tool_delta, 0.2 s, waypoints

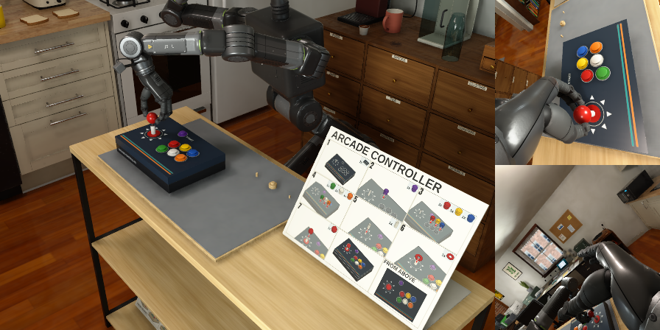R -247 441 1858, 14 3 -99, -98 -16 -14, 96, tips 15 -12 123, 21 106 124, 4 106 125, -13 107 122, -28 104 102. L -286 779 1502, -23 97 9, -90 -24 35, 28, tips 16 -21 124, 24 -65 125, 7 -64 125, -11 -43 56, -22 -42 51. Camera 909, 0 54 84, 100 0 0

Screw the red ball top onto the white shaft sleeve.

R500500500500500500500 L501499501500500500485t501488498i499507498m500505498r500501500l501501500
